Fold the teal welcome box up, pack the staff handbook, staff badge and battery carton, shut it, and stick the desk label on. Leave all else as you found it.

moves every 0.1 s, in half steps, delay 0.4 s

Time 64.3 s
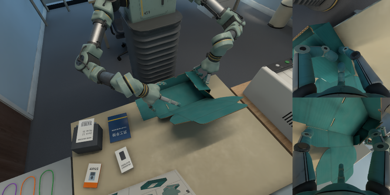C554 R513645350567571520566430529142t500418647i571541647m429541647e422612386 L572661393484599493592517535009t500500646i516492608m484491608e619614454

hold
Lt500500501
Li499499503
hold
R503498501
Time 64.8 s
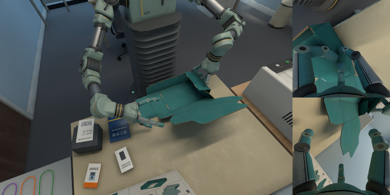C554 R501646328593536498536408514142t500418647i571541647m429541647e419624394 L572661393484599493592517535009t500500646i516491608m484491608e619615454

Lt500500499i499498503m498500502
R504498499
R506498498
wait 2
R500500500 Li500498503
Lm499501502
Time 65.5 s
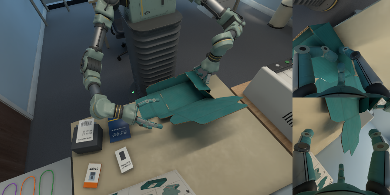C554 R501646327594535497535407514142t500418647i571541647m429541647e420624395 L572661393484599493592517534009t500500646i516491608m483491608e619615454

hold
Rt500504501i499500501m501499501
Rt500526508i493497504m507496504
Rt500558509i473487509m527484509
Rt500583496i453477509m546473509
Rt500587475i454477505m544474505
Rt500556476i470485500m528483500 Li499498503
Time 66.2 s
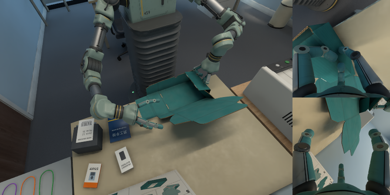C554 R501646327594535497535407514142t500421648i570541647m430540647e420624394 L572661393484599493592517534009t500500646i516491608m484491608e619615454

Rt500524485
Rt500505496i494497499m505497499
Rt500497502i494495494m508496494
Rt500485509i494494480m507496480
Rt500477512i499495462m505498462
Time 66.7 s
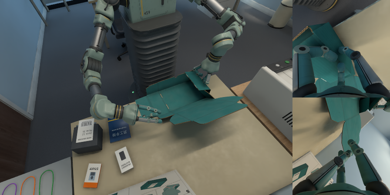C554 R501646327594535497535407514036t500528635i519516656m479511657e420624394 L572661393484599493592517534009t500500646i516491608m484491608e619615454

Rt500477511i506500461m496503463 Lm499501502
Rt500483508i504502475m494505476
Rt500488505i501503486m499504487
Rt500493502i502502495m497503494
Rt500495501
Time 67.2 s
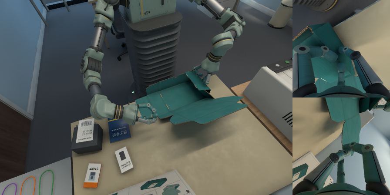C554 R501646327594535497535407514015t500519638i513506629m488504630e420624394 L572661393484599493592517534009t500500646i516491608m484491608e619615454

R506502492m499501497
R516510467t500499500
R532518445
R546522431499500498500 Lm500501502
R560520439
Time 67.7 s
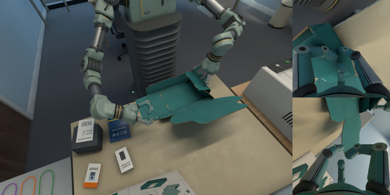C554 R501646327594535497535407514009t500500647i516509608m484510609e420624394 L572661393484599493592517534009t500500646i516491608m484491608e619615454

R573514467498500501500
R576508493
R566504509
R551500514 Lm499502502
R539498514
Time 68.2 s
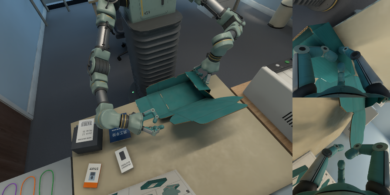C554 R507649318594534498534407514009t500500647i516509608m484510608e433619387 L572661393484599493592517534009t500500646i516491608m484491608e619615454

R529492517497496499500 Li498499502
R515480525491486499500
R501466534484476497500
R488456540485470499500
R482454546489468498500
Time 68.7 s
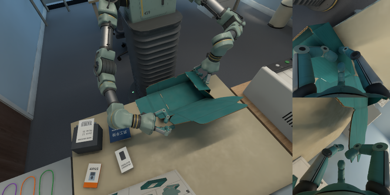C554 R520650318594535497535407515009t500500647i516509608m484510608e441619385 L572661393484599493592517534009t500500646i516491608m484491608e619615455

R479454549492468494500 Li498498502
R478458554490468489500 Lm500501501
R477464556489470485500
R476470561486472484500
R477476563484472484500t500501500
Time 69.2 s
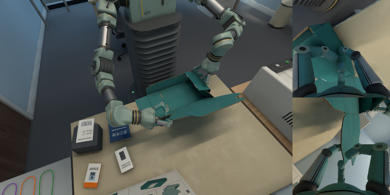C554 R519644325594534509530409527009t500500647i516509608m484510608e439618385 L572661393484599493592517534009t500500646i516491608m484491609e619615455

R475480563485474486500
R476486565485474486500 Li499499502m500500501
R478490560486480490500
R487494542491486492500 Lm500499500
Rt500501499 Li500501503m500499499
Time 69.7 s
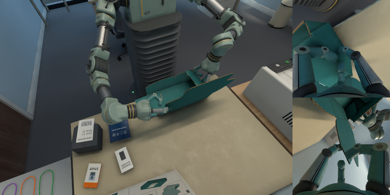C554 R515638337593527525515410540009t500500647i516509608m484510608e432618386 L572661393484599494592517534009t500500646i515489608m484492609e619615455

R499496511t500501499 L499512504499500498500i500501503
R506498498503502501500t500501499 L497504503i501500502
R514500474508510506500i501500501
R512504454511516509500 Li502499501
R488502447
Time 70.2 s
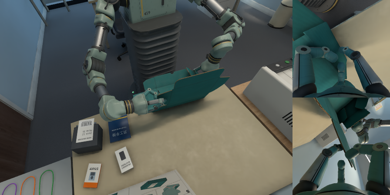C554 R511636345591524533506412547009t500500647i516510608m484510608e426620389 L572663393485599495592516535008t500500646i514491609m484491609e619615455

R459502453506510506500
R432500462 Li501499500
R430498473
R451496485t500500501 Li501499499
R475496494
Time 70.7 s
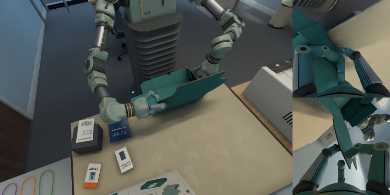C554 R512637338592525529511410542010t500500646i517509608m484510608e429618387 L572664393485599495593516535009t500500646i516491610m484491608e618616455

Li500500499
R499498503500500500500
Li499500499
R499496504 L503498503
R479496494502506506500 L526492521499496504500
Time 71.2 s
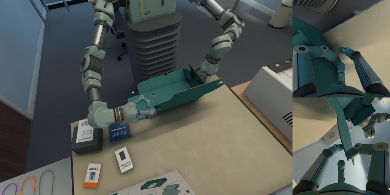C554 R502637333593526527513410541010t500500647i517509608m484510608e427614385 L572664393485599495593516535010t500500646i517490609m484491608e618616455

R455494486504512511500 L559488543499492509500
R430494499511520520500e439502525 L569482572499488511500
R421492527517526526500 L560480594498486511500
R420490561519528531500 L529480609499482509500e550488603
R426488587517526537500 L496486620499478504500e539492595
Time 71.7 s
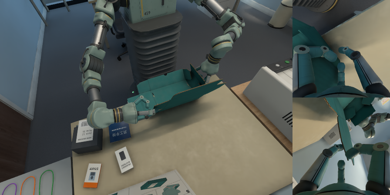C554 R501637333593527527514410541010t500500647i517509608m484510608e427613385 L573663394484599495592516535009t500500646i516490608m484491608e619616455

R447488605509516544500 L468490623503470501500e527494579
R476492616502500550500 L449494623504464501500e520494565
R512494614499482553500 L435496613509450501500e510498541
R543500608499466553500 L422498599510432503500e498508513
R565502598500454549500 L409498573512414504500e486520477
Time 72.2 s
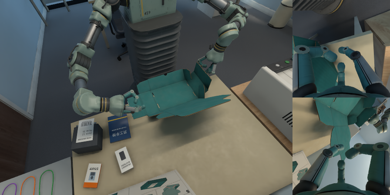C554 R486637340589542515538411527010t500500647i517509608m484510608e408615394 L581660412480598491586522545009t500500646i516490608m484491608e630613475

R578504585502446542500 L400498547511404507500e468532443
R585508577507444540500 L393498520511400509500
R590520564516452547500 L387498496512398511500
R595534554524464557500 L383500479512396511500
R599546549530472568500 L378502465510400511500e407528363
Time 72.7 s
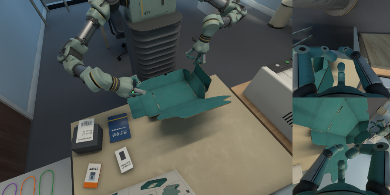C554 R489637361567570526560429536010t500500647i517509608m484510608e400608396 L567660432483598489561520577009t500500646i516490608m484491608e632613483

R601552548531476572500 L385502461510410509500e401522371
R603554547532478574500 L416502470506436506500e425514409
R596550545530480570500
R569534534519486550500
R539516521510492528500
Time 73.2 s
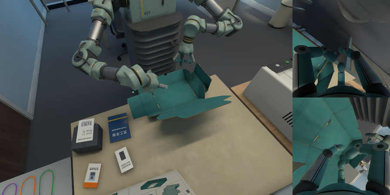C554 R506644373529581552571446546010t500500647i517509608m484510608e425603381 L545661429486598485498515599009t500500646i516490608m484491608e620620461

hold
hold
R496498501
hold
Rt500494502i501501505m499500505
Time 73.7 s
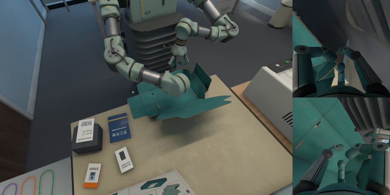C554 R520652380493575565582467547010t500500647i517509608m484510608e462597376 L537661426487598484476512596009t500500646i516490608m484491608e610621449

Rt500473507i509506523m490506523
Rt500448507i531518537m469518537
Rt500433498i545526531m454526531
Rt500451494i540523514m460523514
Rt500470492m478513502
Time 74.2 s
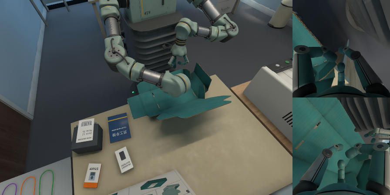C554 R520652380493575565582467547013t500496649i518510612m483510612e463597376 L537661426487598484476512596009t500500646i516490608m484491608e610621450

Ri511506498m488507498
Rm494503499
Rt500498499
R497510503
R498530505
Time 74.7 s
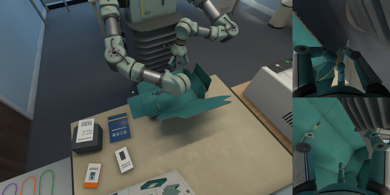C554 R520652380493575565582467547136t500424649i566538648m435538648e463597376 L537661426487598484476512596009t500500646i516490608m484491608e610621450

R498550505
R498560507
R499556504
R499548504
R499538503
